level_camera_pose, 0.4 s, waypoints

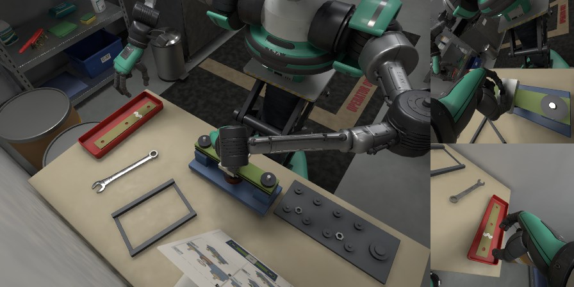R -274 589 670, 1 100 0, -75 1 -67, 54, tips 15 12 125, 24 81 125, 7 81 125, -10 40 66, -22 39 60. L 29 584 387, -1 100 0, 5 0 -100, 5, tips 19 -32 107, 20 -59 109, 6 -46 62, -10 -43 56, -22 -42 51. Base. Camera 1542, -2 80 60, 100 3 0
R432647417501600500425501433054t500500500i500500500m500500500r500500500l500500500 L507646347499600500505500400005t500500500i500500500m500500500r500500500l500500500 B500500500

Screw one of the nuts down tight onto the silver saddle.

Rt500501500r500500499 L507646347500600500459500409000t501487493i501515490l501500500
